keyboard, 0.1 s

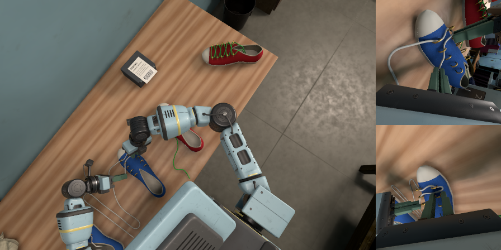R -216 1111 83, -24 89 -38, 73 43 54, 15. L -263 1117 -13, 71 67 21, 69 -72 -6, 2. Base. Camera 1175, 1 98 19, 100 -1 0

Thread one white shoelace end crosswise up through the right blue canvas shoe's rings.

R> x7 L> d2 r5 s7 k2 q2 l3 x2
